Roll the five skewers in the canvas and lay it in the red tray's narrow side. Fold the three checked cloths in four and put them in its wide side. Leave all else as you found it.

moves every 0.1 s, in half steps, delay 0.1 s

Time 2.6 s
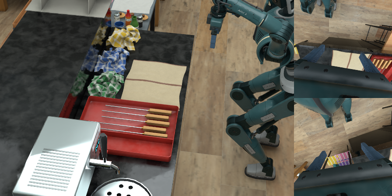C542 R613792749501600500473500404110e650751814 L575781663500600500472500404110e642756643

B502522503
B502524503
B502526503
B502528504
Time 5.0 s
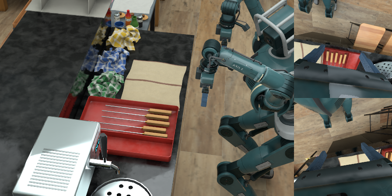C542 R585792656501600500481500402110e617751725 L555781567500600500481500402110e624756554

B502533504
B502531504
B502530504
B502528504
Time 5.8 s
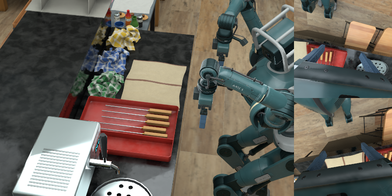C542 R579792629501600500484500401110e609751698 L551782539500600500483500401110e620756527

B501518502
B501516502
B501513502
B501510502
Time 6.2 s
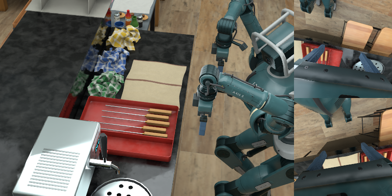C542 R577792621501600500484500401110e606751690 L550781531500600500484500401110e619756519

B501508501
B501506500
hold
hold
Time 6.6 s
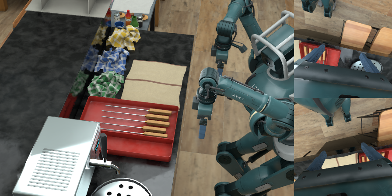C542 R577792618501600500484500401110e605751686 L549782528500600500484500401110e618756515

hold
R500498500 L500498500
R500490500e500490500 L500490500e500490500
R500476500e500476500 L500476500e500476500
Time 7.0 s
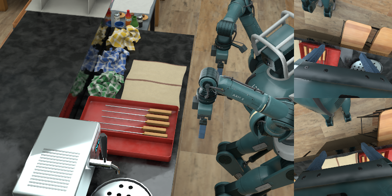C542 R577791618501600500484500401110e605751686 L549781528500600500484500401110e618756515

R500464500e500464500 L500464500e500464500
R500456500e501460498 L500456500e499458502
R500450500e501458498 L500450500e498456503
R500452500e501458498 L500452500e498456503
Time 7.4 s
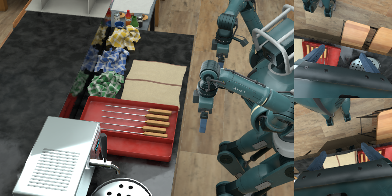C542 R576783618501600500484500401110e605744686 L549772528500600500484500401110e618749516

R500458500e500458500 L500458500e500458500
R500460500e500458500 L500460500e500458500
R500460500e500458500 L500460500e500458500
R500460500e500460500 L500460500e500460500
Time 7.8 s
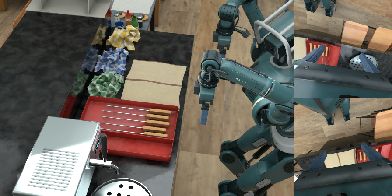C542 R577773618501600500484500401110e605734686 L549763528500600500484500401110e618739516

R500458500e500460500 L500460500e500460500
R500460500e500460500 L500460500e500460500
R500462500e499460502 L500462500e501460498
R500460500e500460500 L500458500e500460500
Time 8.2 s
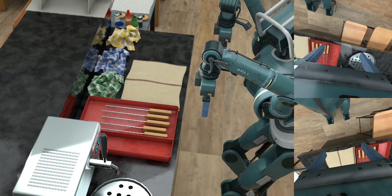C542 R577764618501600500484500401110e605725686 L549754528500600500484500401110e618730516

R500460500e500460500 L500460500e500460500
R500460500e500460500 L500462500e500460500
R500462500e499460502 L500464500e501460498
R500470500e498460503 L500470500e503462495
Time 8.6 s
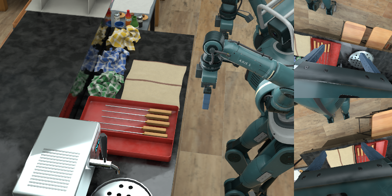C542 R577755618501600500484500401110e605717686 L549745528500600500484500401110e618721516

R500484500e498472503 L500482500e502476494
hold
hold
hold
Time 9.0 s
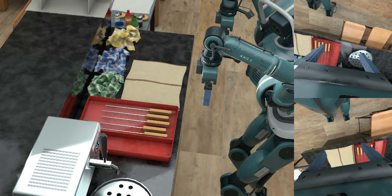C542 R577752618501600500485500401110e605711686 L549742528500600500484500401110e618716515

hold
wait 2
R498502499
R495506494496500499500
R491510489493502500500
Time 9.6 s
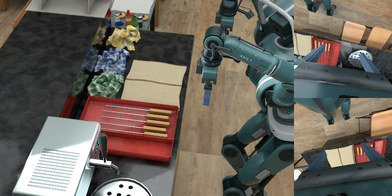C542 R576752618501600500485500401110e605711686 L549741528500600500484500401110e618716515

R487514487488502499500 L500500500
R484520482486502500500
R480524477484502499500
R478528473479502498500e482514509
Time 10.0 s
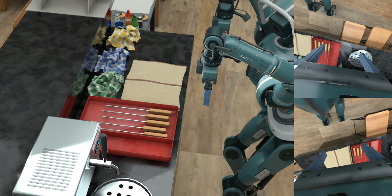C542 R573756614501600490483491402110e602713688 L550741528500600500484500401110e618716515

R475532469477504499500
R473534465475506498500
R470536463471506497500
R469536460466508496500e474530521
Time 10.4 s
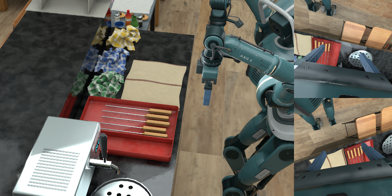C542 R568763606503596473479474406110e597717690 L550741528500600500484500401110e618716515

R469536457465510495500e475530519
R468536454463512497500
R468536454462512496500
R469534457458514494500
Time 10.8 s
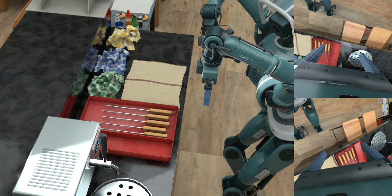C542 R561772597503585448471451418110e591724694 L550741528500600500484500401110e618716515

R468532459457516492500
R468530461457518492500
R469528464457520492500e475550522
R469524471455524491500e479552524
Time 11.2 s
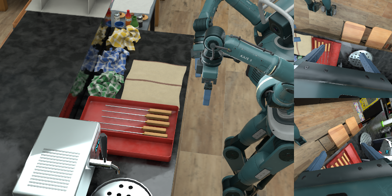C542 R554779587499564423458430442110e583736699 L549741528500600500484500401110e618716515

R469522479453526490500e479558524
R469520486452526489500
R467518495453528487500
R469520503455532489500
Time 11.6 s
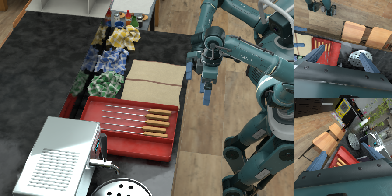C542 R547784583487534407443421479110e578749704 L549741528500600500484500401110e618716515

R469518513456534487500
R471518524456534487500
R472522534457536485500e497572522
R475524544460538485500e500568514
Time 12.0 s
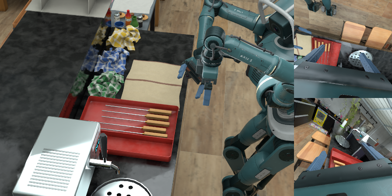C542 R541788587464505407435427521110e576764709 L549741528500600500484500401110e618716515

R480526551461538486500e505568518
R484532559462540484500e508566517
R488532567464540485500e510560514
R494534573467540485500e514562515
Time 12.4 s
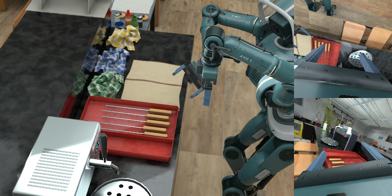C542 R537794599438487423438447559110e577779713 L549741528500600500484500401110e618716515

R499540577470540484500e517562514
R504542580471540483500e518556512
R511544580474540485500e518552510
R515544581477540487500e520552509
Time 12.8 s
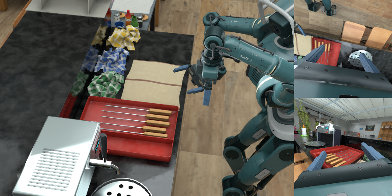C542 R537803616416482449455471584110e580791716 L549741528500600500484500401110e618716515

R521542580480538487500e522546507
R525542577481536485500e522542507
R528540572485534487500e521540505
R529538568486532488500e521536505
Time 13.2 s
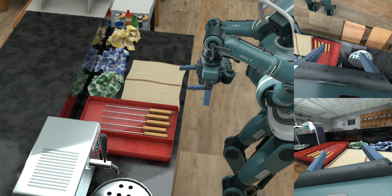C542 R542813634404486477479488597110e585801719 L550742528500600500484500401110e618716515

R531532562488530489500e519530504
R532530556491528489500e518528502
R530528549492524490500e516524501
R527524542493520493500e515520503
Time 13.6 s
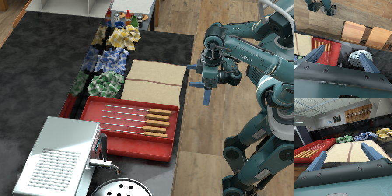C542 R549820647400494500500497600110e590808720 L549741528500600500484500401110e618716515

R524518536496518495500e512516501
R521514529497516493500e509514501
R515510520498510496500e507510500
R510506514498506499500
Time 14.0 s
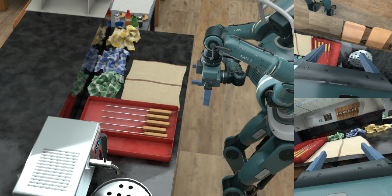C542 R554824654401499512512500599110e593812721 L549741528500600500484500401110e618716515

R504504508498504499500
hold
R500500500
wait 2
L490518518e487510491
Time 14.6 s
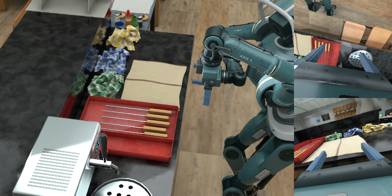C542 R555825656401500514514500599110e594813721 L549741528500600500484500401110e618716515

L480538537e478514490
L472552549e473510494
L470556555e465512495
L468560558e460512499
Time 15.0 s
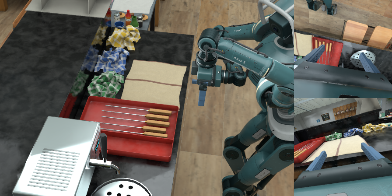C542 R555825656401500514514500599110e594813721 L546749535500600499484499401110e614718514

L464562560e453516502
L463566565e444520503
L462570566e441520508
L460572570502498501500e436522512
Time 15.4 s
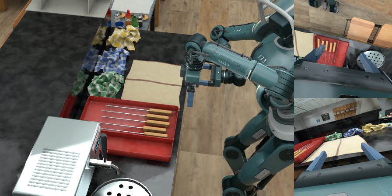C542 R555825656401500514514500599110e594813721 L538763548500600499484499401110e604721514

L460572570e433524517
L461570568e430532520
L461570568e432534526
L461568568e434534530
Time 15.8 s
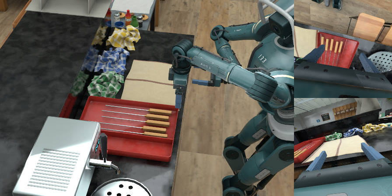C542 R555825656401500514514500599110e594813721 L529778563500600500485500401110e589727518

L462564563e441526537
L465562558e447522542
L468556554e451530537
L472550549e456528536
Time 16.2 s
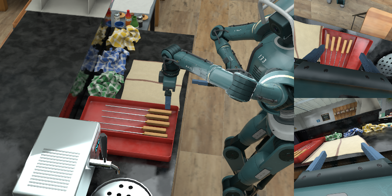C542 R555825656401500514514500599110e594813721 L521793577500600500485500401110e575733525

L475544541500498500500e466520535
L486524524
hold
L500500500
